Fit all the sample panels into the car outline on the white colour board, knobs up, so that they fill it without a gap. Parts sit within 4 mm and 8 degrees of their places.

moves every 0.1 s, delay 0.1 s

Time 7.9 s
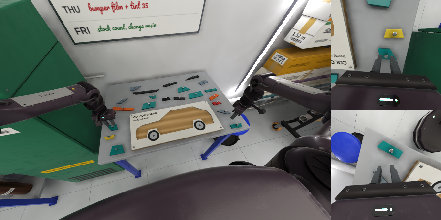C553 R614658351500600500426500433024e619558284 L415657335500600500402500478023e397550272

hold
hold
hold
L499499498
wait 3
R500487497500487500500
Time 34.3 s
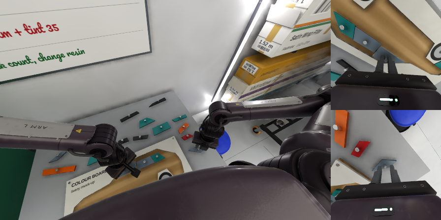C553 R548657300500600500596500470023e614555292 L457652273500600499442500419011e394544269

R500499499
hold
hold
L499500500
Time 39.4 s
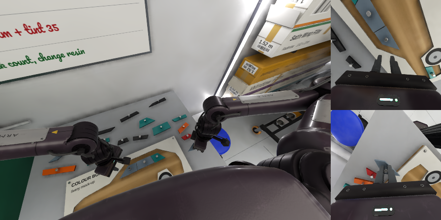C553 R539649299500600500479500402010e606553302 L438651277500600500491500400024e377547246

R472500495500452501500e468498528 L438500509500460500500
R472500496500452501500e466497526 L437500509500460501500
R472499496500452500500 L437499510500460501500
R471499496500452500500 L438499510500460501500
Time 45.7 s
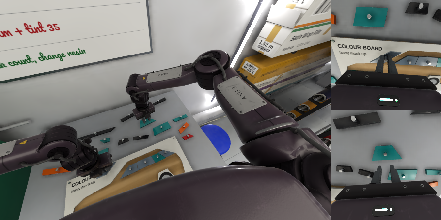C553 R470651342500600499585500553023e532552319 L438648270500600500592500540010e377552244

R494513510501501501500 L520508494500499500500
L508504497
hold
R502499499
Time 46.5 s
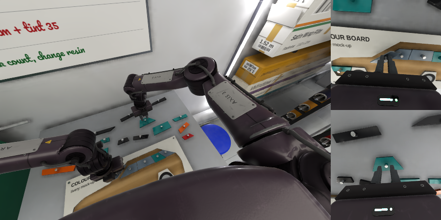C553 R467656346500600500585500552023e529555318 L445653268507600496591496541010e377556243

R500508499 L500513500496500490500
R501507499 L500508499
R503507500 L500503500
R503506500 L500502501503500506500
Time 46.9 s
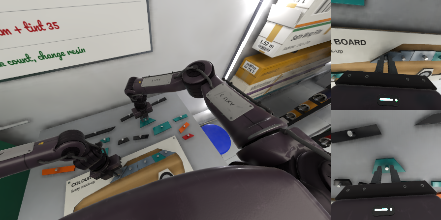C553 R468660346500600500585500552023e529558318 L445658268520598490590486541010e376558240

R502506499 L502505499508500517500
R501504499 L503504499509500518500
L503501500505500509500
L501500499
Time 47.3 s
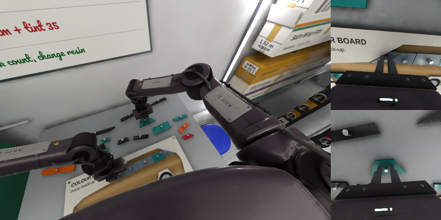C553 R467663346500600500585500552023e527559317 L445660268501600499592500540010e381560251

R501499498
hold
hold
hold
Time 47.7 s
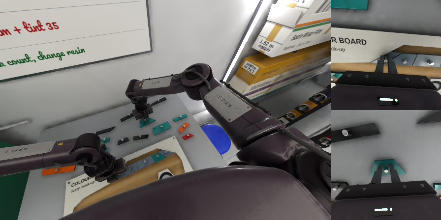C553 R467663346500600500585500552023e528559317 L445660268500600500591500541010e381560251

R503499499
R503499499
hold
hold
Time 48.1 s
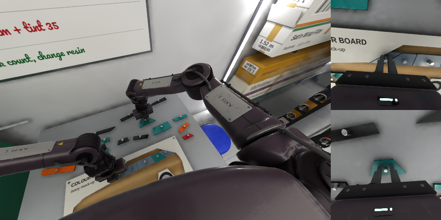C553 R468663346500600500585500552023e528559318 L445660268500600500591500540010e381560251

R502499499500500500477 L501500499500500500513
hold
hold
hold
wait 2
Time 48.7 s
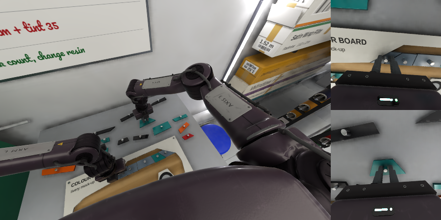C553 R468663346500600500585500552011e528559318 L445660268500600500591500540023e381560251

R501497499 L501496499
R501484499 L501484499
R502471497 L500473501
R506468489500501500500 L494479508501497501500e497485496
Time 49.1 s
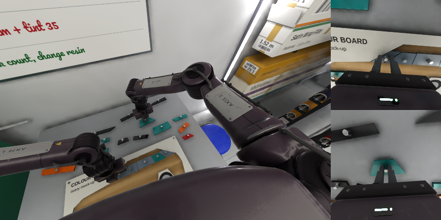C553 R468658346500600500585500552011e530555318 L445655268500600500591500540023e380557249

R511473478 L486491515500495501500
R516481466500502500500 L475494527500493500500
R520489456500503500500 L466492536500491500500
R523495448500503500500 L460494542500490500500
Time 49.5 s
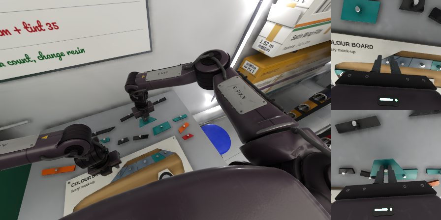C553 R473648335500600501587500550011e542549321 L436651277500600500588500548023e377553244

R526498444499502499500e523500503 L458498544500490500500
R527499442499502499500e519500502 L457499546500490500500e502494505
R527500442499502500500e516503501 L456499546500490501500
R526500442499503500500e512505501 L457499546501490501500
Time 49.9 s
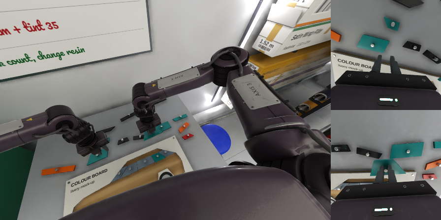C553 R484647311500600501589500546011e551550323 L417650297500600499579500561023e377551244

R526500443500503500500e503498500 L458499545501490500500
R524501447500502500500e494493499 L461501541501490500500
R521504453499502499500e492499500 L465505536501491501500
R516508465499502499500 L474512527500492501500
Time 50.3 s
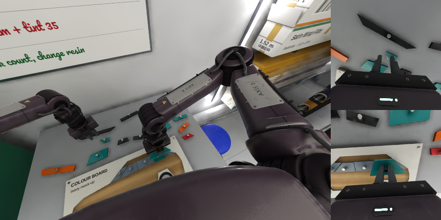C553 R494648287500600500590500543011e550549322 L399650316501600500569500572023e381551252

R512510477500502500500 L484516518500493501500
R507507488 L493511508501496501500
L499503501
hold
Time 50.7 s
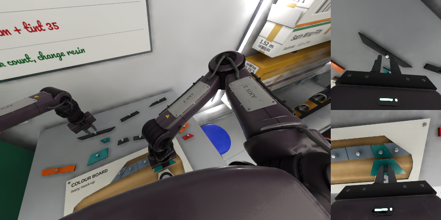C553 R498651279500600500591500541011e549552322 L392656323500600500563500578023e384554256

hold
hold
hold
R500500500
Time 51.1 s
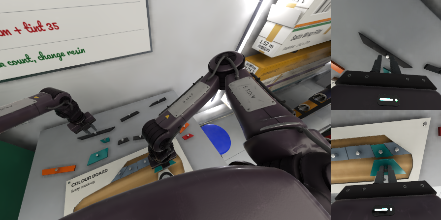C553 R498651279500600500591500541011e549552322 L392656323500600500563500578023e384554256

R500500500
hold
hold
R502508498493500497500 L503503500
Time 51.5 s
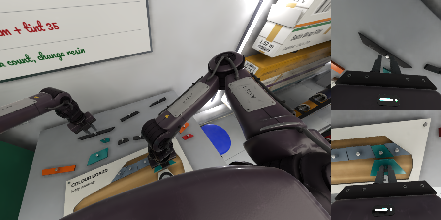C553 R498652279500600500591500541011e548552322 L392656323500600500563500578023e384554256

R503516496487500495500 L505508501
R502516498491500496500 L504509501
R501511499 L502508500
R500505501 L501507499
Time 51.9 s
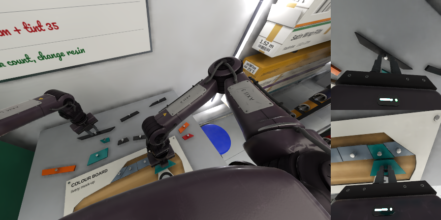C553 R498657278506599488591500541011e550556322 L393659323500600500563500578023e384556257

R499502502501500501500 L501506498
R500503501507500503500 L502505498
R502505499512500505500 L502505499
R502503498509500504500
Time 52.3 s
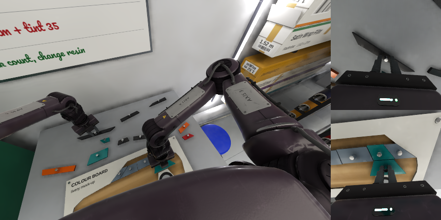C553 R498659279503600495591499541011e549557322 L393663323500600500563500578023e385557258

hold
R501500499
hold
R501500499500500500513 L501499499500500500476
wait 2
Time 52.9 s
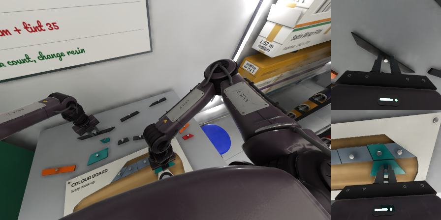C553 R498660279500600500591500541011e547558322 L393663323500600500563500578023e385558258

hold
hold
hold
R501497500 L501496499
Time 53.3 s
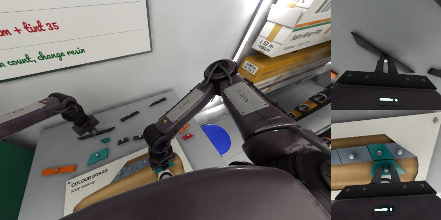C553 R498660279500600500591500541024e547558322 L393663323500600500563500578011e385558258

R501485500 L501484499
R502474500500502500500 L503471499500502500500
R506479503500513500500 L511467495500514500500
R511491509500526500500e520495502 L521472490500528500500
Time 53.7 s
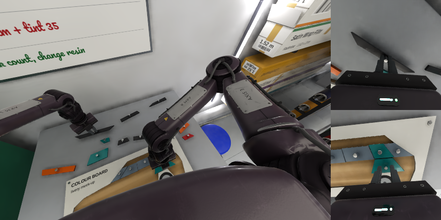C553 R498653279500600500593500538024e550554322 L394655323500600500566500575011e384553256

R518495516500538500500e530496501 L534481485500541500500
R522493522501547500500 L545488481499551500500
R525495526501550500500 L551493477499555500500e504487505
R528498527500551500500 L555497474500555500500e507489509
